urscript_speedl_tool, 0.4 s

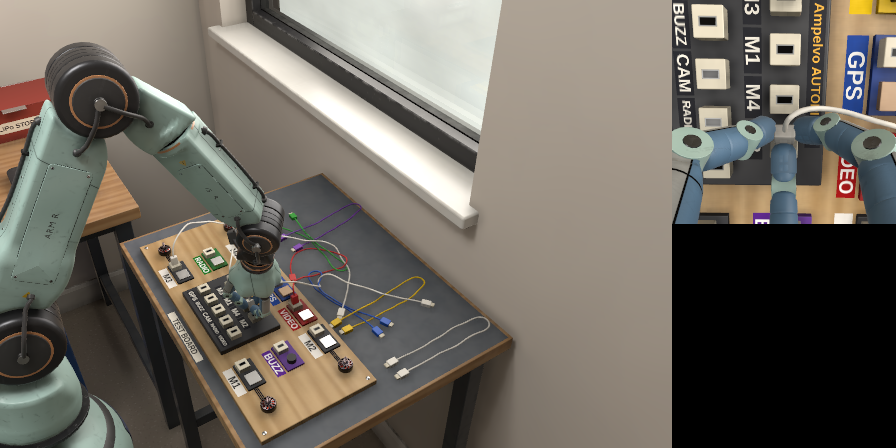R -163 877 882, -16 96 25, 99 14 8, 11, tips 0 -14 146, 12 8 146, -10 5 144. Base. Camera 934, 0 61 79, 100 0 0

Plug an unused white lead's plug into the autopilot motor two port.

speedl(in_tool([-0.013, 0.009, -0.007, -0.09, -0.06, -0.02]), a=5)
rq_move(254)
set_thumb([0.000, -0.007, 0.002])
set_index([0.003, 0.000, 0.002])
set_middle([-0.004, 0.002, 0.002])
set_base([0.000, 0.000, 0.000])
